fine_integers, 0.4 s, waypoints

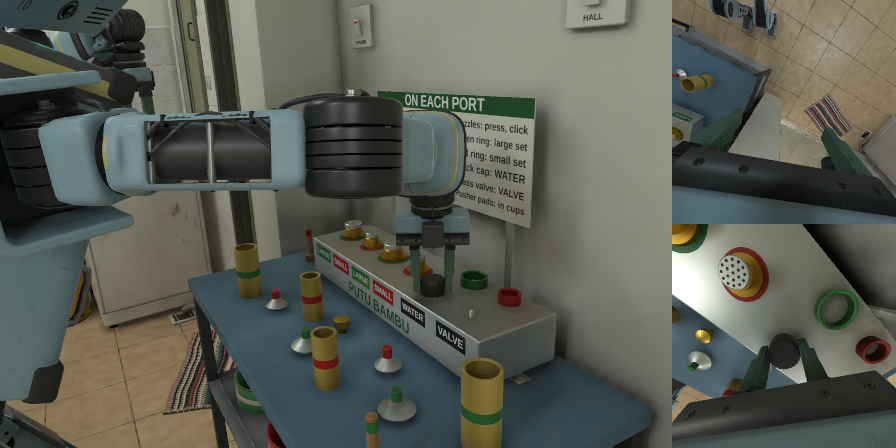R 526 -396 104, 0 0 -100, 65 -76 0, 39. L 362 300 347, 0 1 -100, 0 100 1, 110. Base. Camera -89 -898 463, 61 73 -30, 75 -66 -7
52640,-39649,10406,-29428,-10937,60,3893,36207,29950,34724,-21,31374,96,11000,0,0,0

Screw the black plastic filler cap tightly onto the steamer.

52696,-39696,10386,-31319,2864,-54,0,36240,29992,34639,-23,31382,89,11000,-4,-5,0
